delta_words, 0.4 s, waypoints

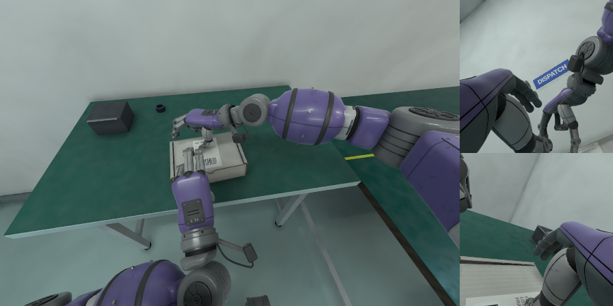R -121 363 343, -46 89 -3, -84 -43 32, 66, tips 7 9 123, 24 90 125, 6 90 125, -10 40 66. L -70 311 218, -16 38 91, 16 92 -36, 50, tips 15 -14 124, 24 -79 126, 7 -79 125, -10 -40 66. Base. Camera 458, 0 77 64, 100 0 0

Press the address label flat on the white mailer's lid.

R right 20 down 6 near 26 tipnear 1 tipleft 1 open 7t517493501i500500500m500500500r500500499 L right 0 close 1t500499500i500501500m500501500r500500500 B500500500
